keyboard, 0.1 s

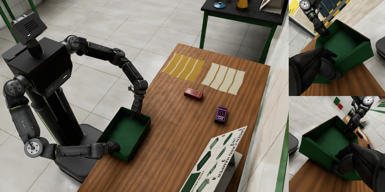R -266 1220 659, 0 100 0, 53 0 85, 11, tips 13 26 104, 18 48 106, 3 52 105, -10 53 102, -23 52 92. L -138 1221 918, 0 100 0, 35 0 94, 37, tips 13 -20 105, 17 -87 105, 3 -53 105, -11 -53 103, -23 -56 92. Base. Camera 2075, -5 75 66, 100 7 0

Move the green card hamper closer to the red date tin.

R> x8 thumb 0 2 0 index 0 1 0 middle 0 -2 0 ring 0 -2 0 L> x6 thumb 0 -1 0 middle 0 2 0 ring 0 -3 0 little 0 2 0
